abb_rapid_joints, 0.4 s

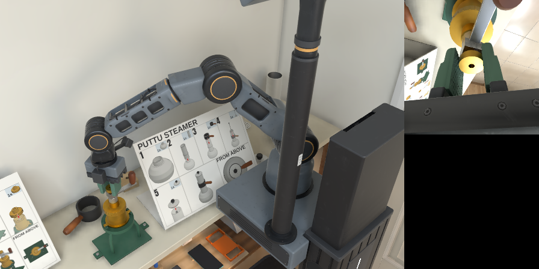R joints -61 38 79 1 63 -62, 316 470 233, -1 0 -100, -84 -54 1, 26. Torso joints 573. Base. Camera -506 782 1040, 63 -50 -60, -63 -77 -2
MoveAbsJ [-61.2,37.7,79.4,0.5,63.0,-61.9], vmax, fine, tool0;
g_MoveTo 26.3;
Set_torso [572.8];
Set_base [0.0,0.0,0.0];

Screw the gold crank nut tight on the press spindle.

MoveAbsJ [-61.3,38.1,78.7,0.3,63.9,-5.7], vmax, fine, tool0;
g_MoveTo 0.3;
